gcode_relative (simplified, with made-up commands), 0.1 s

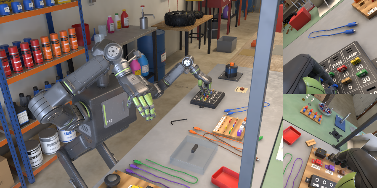R 419 -143 1185, 0 0 -100, 100 0 0, 96, tips 15 -12 123, 21 106 124, 4 106 125, -13 107 122, -28 104 102. L 217 611 904, 4 2 -100, -94 -33 -4, 0, tips 14 -42 123, 16 -55 126, 7 -45 63, -10 -43 56, -22 -42 51. Base. Camera 1055 -758 1676, -64 63 -44, 72 69 -5

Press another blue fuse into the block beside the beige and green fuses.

T1 G91 G1 X0.1 Y0.5 Z0.0
T2 G91 G1 X0.7 Y0.0 Z1.5 A0.0 B-0.2 C0.0 S0.0
T2 M100 (thumb) -0.6 5.7 1.6
T2 M100 (index) -1.4 -6.2 1.7
